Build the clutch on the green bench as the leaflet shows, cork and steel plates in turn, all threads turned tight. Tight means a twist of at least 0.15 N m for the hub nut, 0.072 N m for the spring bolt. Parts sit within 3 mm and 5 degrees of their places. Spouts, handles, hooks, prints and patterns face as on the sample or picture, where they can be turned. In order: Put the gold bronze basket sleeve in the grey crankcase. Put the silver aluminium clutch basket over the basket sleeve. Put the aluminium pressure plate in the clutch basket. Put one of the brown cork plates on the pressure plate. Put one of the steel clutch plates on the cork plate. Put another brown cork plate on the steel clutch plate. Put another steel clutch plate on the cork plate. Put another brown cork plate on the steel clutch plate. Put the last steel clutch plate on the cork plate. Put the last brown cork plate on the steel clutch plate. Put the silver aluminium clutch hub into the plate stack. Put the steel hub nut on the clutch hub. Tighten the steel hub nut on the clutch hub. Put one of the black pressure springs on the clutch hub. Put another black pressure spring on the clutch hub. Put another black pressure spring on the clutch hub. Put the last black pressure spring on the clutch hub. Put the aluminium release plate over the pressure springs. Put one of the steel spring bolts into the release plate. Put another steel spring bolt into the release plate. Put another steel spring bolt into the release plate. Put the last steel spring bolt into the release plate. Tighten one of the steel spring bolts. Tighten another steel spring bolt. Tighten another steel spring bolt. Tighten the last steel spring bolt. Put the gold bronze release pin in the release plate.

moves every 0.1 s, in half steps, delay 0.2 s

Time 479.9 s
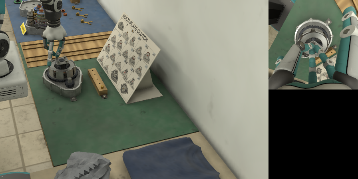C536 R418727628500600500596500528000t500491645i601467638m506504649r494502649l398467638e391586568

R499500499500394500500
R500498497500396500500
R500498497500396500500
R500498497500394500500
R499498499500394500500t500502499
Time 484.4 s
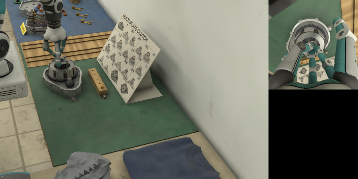C536 R418729628500600501589499546000t500493645i584473647m506503650r493503649l416473647e391587569

R496510496500606500500i499500500m478476478r522477478l500500501
R496510496501606501500m478475478r522477478l503501501
R496510496501606501500i497501502l503501502
R496510496500608503500t500522482i496501502m479477479r521478479l504501502
R497510497500608503500t500517487i493502503m483482485r517483485l507502503
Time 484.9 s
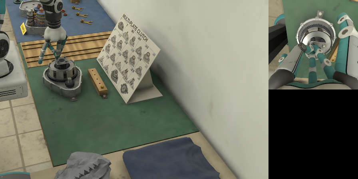C536 R418729628501600501588500452000t500496644i591471644m505502650r494502649l409470644e391587569

R497512497499606501500t500511492i493502503m487488490r513489490
R496510499500606500500t500504496i493502503m491494494r509494494l507502503
R496510499500596500500t500498500i493502502m495500499r505500499l506502502
R499510499501582501500t500498500i504499498m495500499r505500499l496499498
R499510499501554501500i512496495l489497495
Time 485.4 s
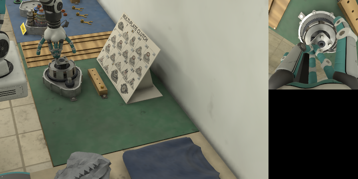C536 R418729628501600500510500401000t500495644i583473648m506503650r494503649l417473648e391587569

R499510499500524500500i516495493l485495493
Ri513496494r504500498l487496494
Ri508497495l491497495
Ri505498497
R500504497i503499498r504500499l497499498
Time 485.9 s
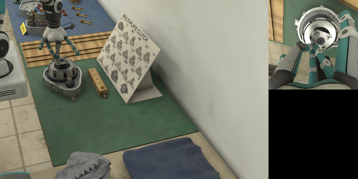C536 R418729628501600500479500402000t500492644i597469641m506502650r494503649l403469641e391587570

R500494497
R499492499501480501500i501500499m496500499
R500494497501450501500i501500499l499500499
R500496497500424500500
R500498497500406500500
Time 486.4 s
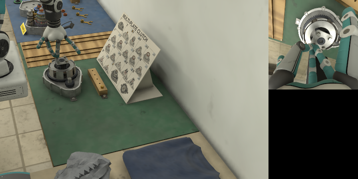C536 R418728628500600500489500401000t500492644i600467639m506503650r493504650l399467639e391586569

R499498499500396500500
R500498497500394500500
R500498497501394499500t500501500
R500500497501396499500
R499500499500396500500
